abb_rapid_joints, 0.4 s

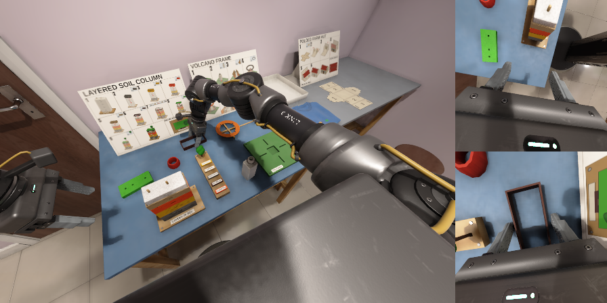R joints 86 2 -116 37 -58 34 -142, 671 -92 17, -4 33 -94, 99 11 0, 74. L joints 108 55 -86 142 -72 20 -81, 369 223 232, 2 -34 -94, -100 -7 0, 74. Torso joints 686. Base. Head -25 52. Camera 119 -31 595, 56 -26 -79, -42 -91 0
T_ROB_R: MoveAbsJ [85.9,2.4,-115.9,36.9,-57.9,34.1,-141.9], vmax, fine, tool0;
T_ROB_R: g_MoveTo 74.0;
T_ROB_L: MoveAbsJ [108.4,54.5,-85.7,142.3,-72.4,19.9,-80.7], vmax, fine, tool0;
T_ROB_L: g_MoveTo 74.2;
Set_torso [686.2];
Set_base [0.0,0.0,0.0];
Set_head [-24.5,51.9];

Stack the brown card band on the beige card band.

T_ROB_R: MoveAbsJ [85.9,2.3,-116.0,36.7,-57.9,34.3,-141.8], vmax, fine, tool0;
T_ROB_R: g_MoveTo 68.0;
